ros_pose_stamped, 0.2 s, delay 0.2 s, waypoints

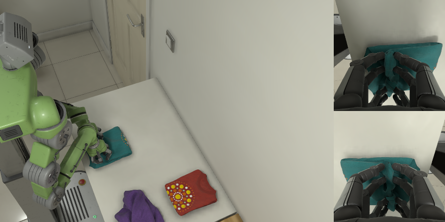R 264 -82 39, 20 0 -98, -98 0 -20, 15, tips 18 -17 146, 18 14 145, -18 15 145, -18 -15 146. L 260 31 38, 20 0 -98, 98 0 20, 18, tips 19 18 146, 18 -17 145, -18 -16 145, -18 17 145. Base. Camera 91 -1032 1658, 29 53 -79, 90 -43 5
right_pose: {position: {x: 0.2644, y: -0.0818, z: 0.0392}, orientation: {x: -0.704, y: 0.703, z: -0.069, w: 0.072}}
right_gripper: {position: 0.0149}
right_thumb: {thumb_x: 0.0182, thumb_y: -0.0172, thumb_z: 0.1457}
right_index: {index_x: 0.0184, index_y: 0.0137, index_z: 0.1451}
right_middle: {middle_x: -0.0184, middle_y: 0.0149, middle_z: 0.1455}
right_ring: {ring_x: -0.0184, ring_y: -0.0154, ring_z: 0.1456}
left_pose: {position: {x: 0.2596, y: 0.0307, z: 0.0377}, orientation: {x: 0.704, y: 0.704, z: 0.071, w: 0.069}}
left_gripper: {position: 0.0184}
left_thumb: {thumb_x: 0.0187, thumb_y: 0.0176, thumb_z: 0.1456}
left_index: {index_x: 0.0184, index_y: -0.0168, index_z: 0.1452}
left_middle: {middle_x: -0.0184, middle_y: -0.0164, middle_z: 0.1447}
left_ring: {ring_x: -0.0184, ring_y: 0.0166, ring_z: 0.1450}
base: {forward: 0.0000, left: 0.0000, turn_left: 0.000}

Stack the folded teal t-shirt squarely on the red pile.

right_pose: {position: {x: 0.2538, y: -0.0821, z: 0.0380}, orientation: {x: -0.706, y: 0.705, z: -0.045, w: 0.043}}
right_gripper: {position: 0.0152}
right_thumb: {thumb_x: 0.0182, thumb_y: -0.0168, thumb_z: 0.1461}
right_index: {index_x: 0.0184, index_y: 0.0140, index_z: 0.1453}
right_middle: {middle_x: -0.0184, middle_y: 0.0158, middle_z: 0.1463}
right_ring: {ring_x: -0.0184, ring_y: -0.0158, ring_z: 0.1461}
left_pose: {position: {x: 0.2498, y: 0.0302, z: 0.0365}, orientation: {x: 0.706, y: 0.706, z: 0.043, w: 0.041}}
left_gripper: {position: 0.0195}
left_thumb: {thumb_x: 0.0187, thumb_y: 0.0175, thumb_z: 0.1450}
left_index: {index_x: 0.0184, index_y: -0.0174, index_z: 0.1454}
left_middle: {middle_x: -0.0184, middle_y: -0.0166, middle_z: 0.1443}
left_ring: {ring_x: -0.0184, ring_y: 0.0181, ring_z: 0.1462}
base: {forward: 0.0002, left: 0.0002, turn_left: 0.000}
